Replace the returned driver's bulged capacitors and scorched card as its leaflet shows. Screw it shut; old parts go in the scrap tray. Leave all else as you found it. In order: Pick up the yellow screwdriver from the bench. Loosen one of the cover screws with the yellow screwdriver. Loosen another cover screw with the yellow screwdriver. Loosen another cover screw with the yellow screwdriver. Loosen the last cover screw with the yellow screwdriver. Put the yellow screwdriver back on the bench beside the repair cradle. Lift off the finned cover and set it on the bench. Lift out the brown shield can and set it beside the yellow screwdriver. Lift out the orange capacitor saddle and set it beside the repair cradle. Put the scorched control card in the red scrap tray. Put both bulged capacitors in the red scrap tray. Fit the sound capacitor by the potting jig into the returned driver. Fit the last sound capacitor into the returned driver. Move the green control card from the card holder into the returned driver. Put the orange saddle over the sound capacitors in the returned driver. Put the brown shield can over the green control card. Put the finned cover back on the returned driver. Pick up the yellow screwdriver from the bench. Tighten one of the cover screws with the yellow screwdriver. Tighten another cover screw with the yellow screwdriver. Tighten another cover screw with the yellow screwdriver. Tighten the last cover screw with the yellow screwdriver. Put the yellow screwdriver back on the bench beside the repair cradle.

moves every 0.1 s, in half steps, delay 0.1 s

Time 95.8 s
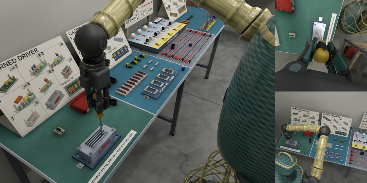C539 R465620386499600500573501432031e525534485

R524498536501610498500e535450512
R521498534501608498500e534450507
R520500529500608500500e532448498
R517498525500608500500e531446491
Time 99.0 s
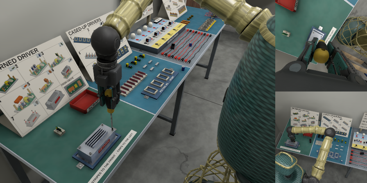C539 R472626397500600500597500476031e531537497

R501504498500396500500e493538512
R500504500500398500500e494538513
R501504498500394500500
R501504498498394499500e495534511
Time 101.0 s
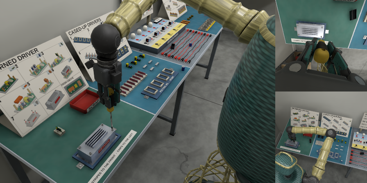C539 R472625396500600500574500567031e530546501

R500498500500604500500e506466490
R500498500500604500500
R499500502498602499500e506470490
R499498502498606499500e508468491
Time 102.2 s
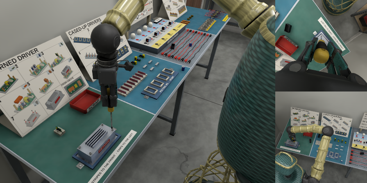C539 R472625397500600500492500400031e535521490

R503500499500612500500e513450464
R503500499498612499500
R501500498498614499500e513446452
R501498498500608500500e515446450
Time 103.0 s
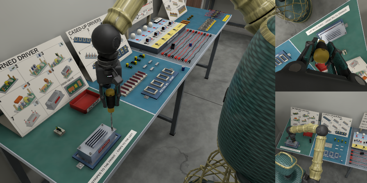C539 R473625397500600500403500477031e540502474

R502500501
R504502500
R502508501
R500510500500492500500
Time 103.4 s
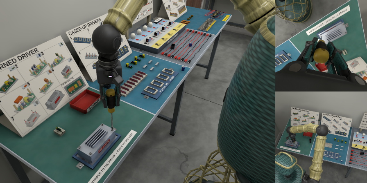C539 R473625397500600500403500477031e540502474

R500506500500454500500e489530526
R499502502502412501500e485550547
R498502503500390500500
R496502502500386500500e485560550
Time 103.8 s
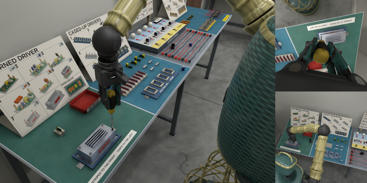C539 R473626397500600500422500437031e538508479

R498502499500388500500
R498502499500390500500e487556539
R498502499499392502500e487556536
R498502499499392502500e489554533
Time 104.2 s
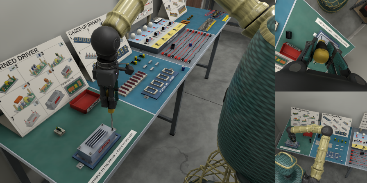C539 R473626397500600501494501400031e535519488

R498502499499392502500
R501502498500392500500e491546525
R501502498500392500500
R500502500500392500500e492546521
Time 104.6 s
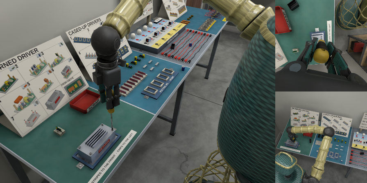C539 R472626397500600501568501426031e533530494

R500502500500392500500
R499502497500394500500e492542516
R499502497500394500500
R501502498500396500500e493538515
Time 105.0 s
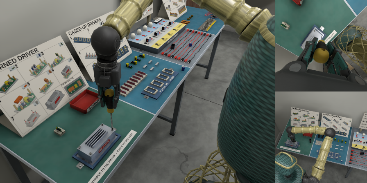C539 R472626397500600500600500497031e531538498

R501502498500396500500
R503502499498396499500e495534511
R503502499498396499500e495536511
R503502499500396500500e495534508
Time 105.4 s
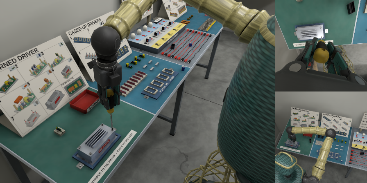C539 R472626396500600500573500568031e530545500

R502502501500396500500e496530507
R502502501500398500500e495528504
R502502501500398500500e495526504
R502502501502396501500e495526504
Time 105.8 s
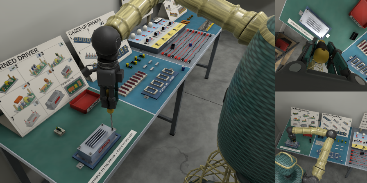C539 R473626396499600499505501600031e529552503

R502498501502420501500
R500490500503462499500
R500486500501514498500e500488496
R501490498503564499500e501478494
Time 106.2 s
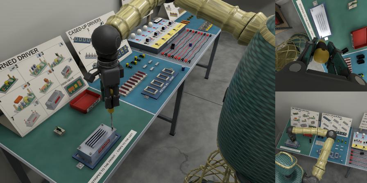C539 R473625397500600500461500592031e529555503

R499496497500594500500e503476495
R498498499500602500500e503474492
R498498499500604500500e505474496
R498498499500604500500
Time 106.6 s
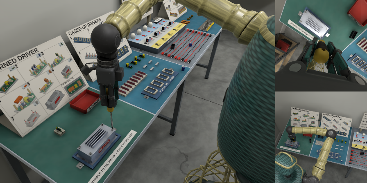C539 R473624397500600500527500596031e529550502

R500498500500604500500e505468492
R501500498500604500500e505470492
R500500500500604500500e504472490
R498498499500602500500
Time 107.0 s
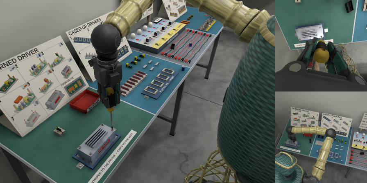C539 R473624396500600500587500549031e530544500

R500498500498604499500e507464488
R500498500498608499500e507466488
R499498502501608498500e507466485
R499498502501608498500
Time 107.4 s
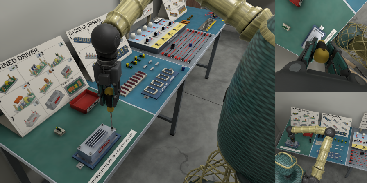C539 R472624397500600500596500473031e532536498

R500498500500608500500e509458482
R503498499500608500500e509460482
R502500501500608500500e509458478
R502500501500610500500
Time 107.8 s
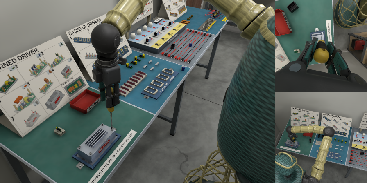C539 R473624397500600500547500412031e533527494

R501498498500608500500e511450471
R501498498500608500500
R500498500498608499500e512452465
R502498501498612499500e514452462
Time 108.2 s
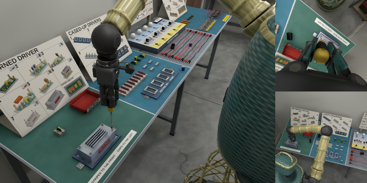C539 R473625397499600500468500405031e536516487

R503500499501612498500e514448455
R502500497501614498500e513442445
R500498496500604500500e514448447
R501498498500562500500
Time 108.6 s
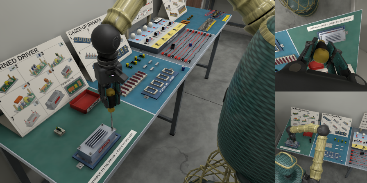C539 R473625397500600500408500460031e539505477

R502500501500520500500
hold
R500500500500500500500
hold
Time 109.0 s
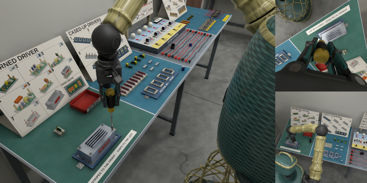C539 R473625397500600500403500477031e540501473

R501500498
R500504500
R500508500
R500510500500490500500
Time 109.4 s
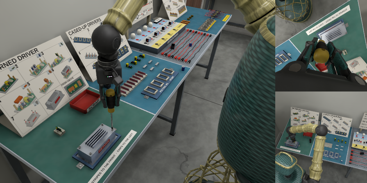C539 R473625397500600500403500477031e540501473

R500506500500448500500e491530530
R499502502499408502500e486550553
R498502503499390502500e485560559
R498502503499388502500
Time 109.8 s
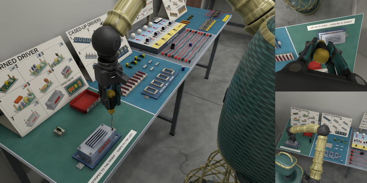C539 R473626397500600500423500436031e538507478

R498502499500388500500e486558545
R498502499500390500500
R497502501499390502500e488556538
R497502501499390502500e489554536
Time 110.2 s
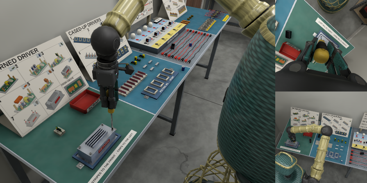C539 R473626397500600500496500400031e535518487

R498502499499392502500e490552531
R498502499500392500500
R498502499500392500500e491544522
R501502498499392502500e492546524
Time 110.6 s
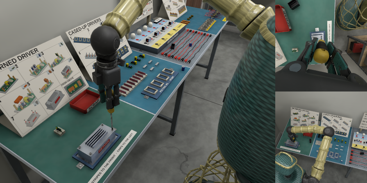C539 R472626397500600500569500428031e533529494

R500502500499392502500e493544519
R500502500500394500500e492542516
R499502497500396500500
R501502498500396500500e494534513
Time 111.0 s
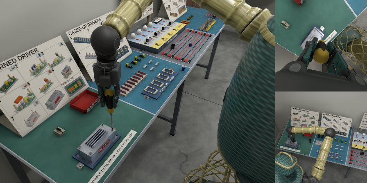C539 R472626397500600500600500499031e531538498

R501502498499396502500e494538513
R501502498499396502500e496536514
R501502498500396500500e495532511
R501502498500396500500e497532512
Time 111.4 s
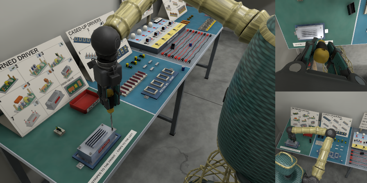C539 R472626396500600500572500570031e530545500

R503502499500398500500
R502502501500396500500e496530507
R502502501500396500500
R502502501501396498500e496530507
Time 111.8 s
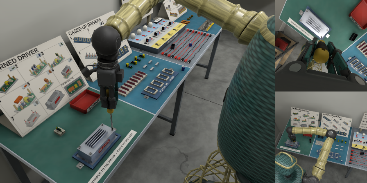C539 R473626396499600500503500600031e529551502

R502496501503424499500
R500488500502466501500
R500486500500520500500
R501492498500568500500e504480498
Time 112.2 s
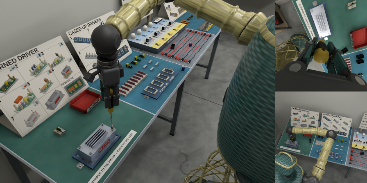C539 R473625397500600500462500592031e529554503

R499498497501596498500e501478494
R498500499501604498500e501476491
R498498499500602500500
R500498500500602500500e505468492
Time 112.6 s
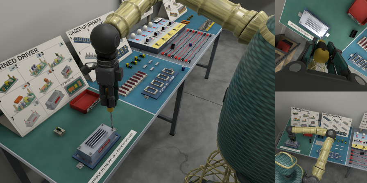C539 R472624396500600500530500595031e529550502

R501498498500602500500e504474493
R498498499500604500500e505472492
R498498499500604500500e506468490
R500498500500606500500
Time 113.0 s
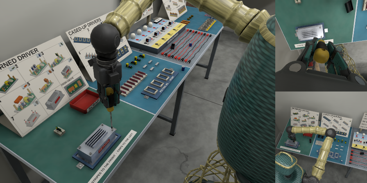C539 R472624396500600500588500548031e530543500

R500498500500606500500e507462488
R499498502500608500500e506466487
R500500500498608499500
R500498500498608499500e509460482
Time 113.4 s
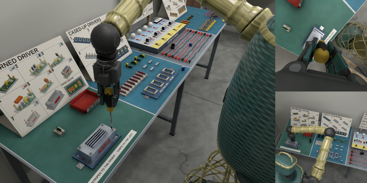C539 R472624397500600500595500470031e532535497

R503498499501608498500e507462481
R502498501501608498500
R500498500500608500500e510454476
R500498500500606500500
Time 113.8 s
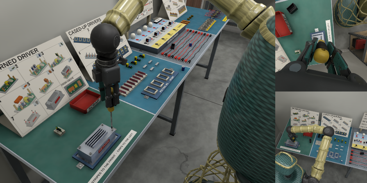C539 R472624397500600500545500411031e534525492

R502500501500608500500e511454471
R500498500500610500500
R501500498500610500500e512450462
R502498497498610499500
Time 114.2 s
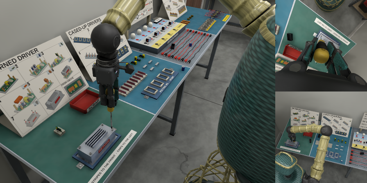C539 R472624397500600500466500406031e536515486

R504500498498614499500e515446450
R501498498501616498500e516442444
R501500498501600498500
R500498500500556500500
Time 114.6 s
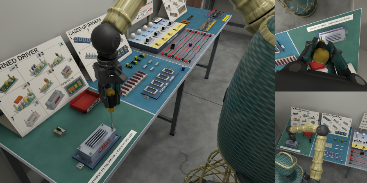C539 R473624397500600500407500462031e539504475

hold
hold
R499500502500500500500
Re500504504
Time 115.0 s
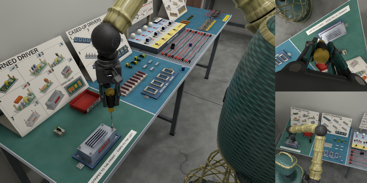C539 R473624397500600500403500477031e540499471

hold
hold
R503500499
R503504499
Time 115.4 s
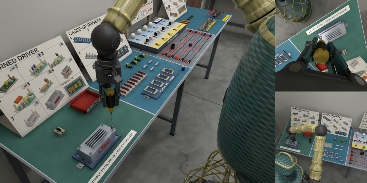C539 R473624397500600500403500477031e540500472

R503508499
R500510500500492500500
R500506500500452500500e489528529
R499502502500410500500e483550553
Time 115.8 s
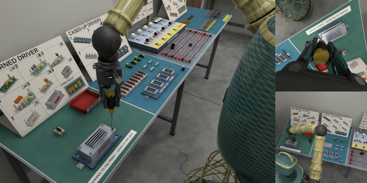C539 R473626397500600500404500471031e540500471

R498502503500390500500e483560558
R496502502499388502500e485560554
R498502499499388502500e485558547
R499502497499390502500e486556541
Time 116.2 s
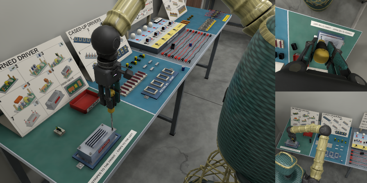C539 R473626397500600500455500411031e537512483

R498502499500392500500e488554538
R498502499499392502500
R498502499497392501500e489552533
R499502497500392500500e488552528
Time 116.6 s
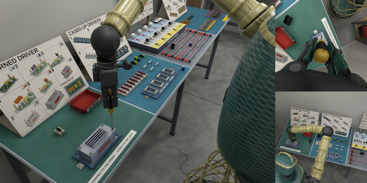C539 R472626397500600500533500406031e534522490

R499502497500390500500
R500502500498392499500e494544525
R500502500499394502500e492546524
R500502500499394502500e493544519
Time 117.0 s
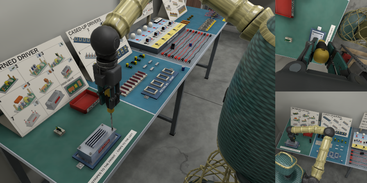C539 R472626397500600500591500459031e532532495

R501502498500396500500e493538515
R501502498500396500500e494536513
R501502498500396500500e493536512
R501502498500396500500
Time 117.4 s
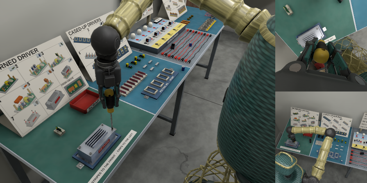C539 R472626397500600500594500535031e531540499

R501502498500396500500e495532511
R503502499500396500500
R503502499500396500500e497534512
R502502501500398500500
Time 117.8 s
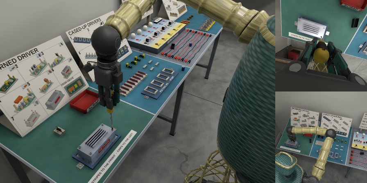C539 R473626396499600500542500591031e530547501

R502502501501394498500e494532506
R502502501501396498500
R500498500501420498500e496518502
R500490500502462501500
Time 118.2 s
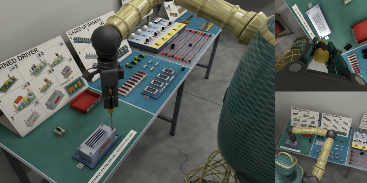C539 R473626397500600499469501595031e529553503

R501486498502514501500
R501490498500564500500e503478495
R499496497501592498500e501480494
R498498499501602498500
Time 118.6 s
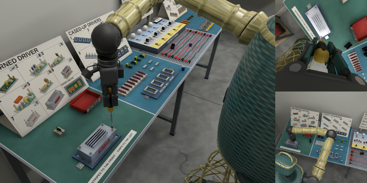C539 R473624396500600500490500599031e529552503

R498498499500604500500e504470493
R501498498500602500500
R500500500500602500500e506472494
R497498501500604500500e505472492
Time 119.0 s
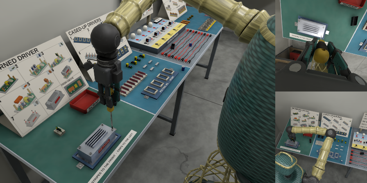C539 R473624396500600500561500579031e530545501

R498498499500604500500e505470489
R500498500500604500500e507464488
R500500500500606500500e507464488
R499498502500610500500e507462485
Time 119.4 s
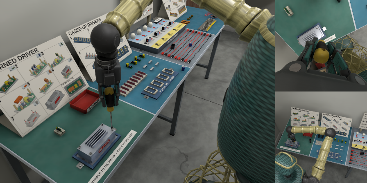C539 R472624396500600500599500513031e531539498

R500498500498608499500
R502498501500608500500e509458482
R503498499501608498500
R500500500499606497500e508458476
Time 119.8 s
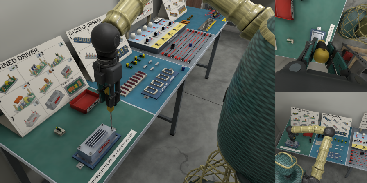C539 R472624397500600500578500437031e533530495

R500498500500608500500e510456476
R500498500500610500500
R503498499500608500500e513450468
R501498498500608500500e511452467
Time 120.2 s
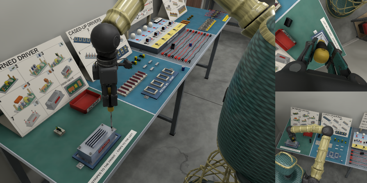C539 R472624397500600500508500400031e535520489

R500500500500608500500
R500500500498610499500e514446455
R504500498498614499500e515448450
R503498499501616498500e516444444
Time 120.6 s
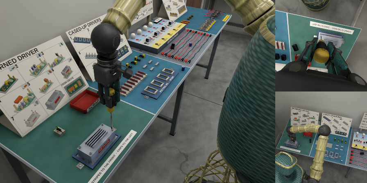C539 R473624397500600500432500426031e538509481

R501498498501602498500
R501498498500560500500e509470466
R500498500500520500500
hold
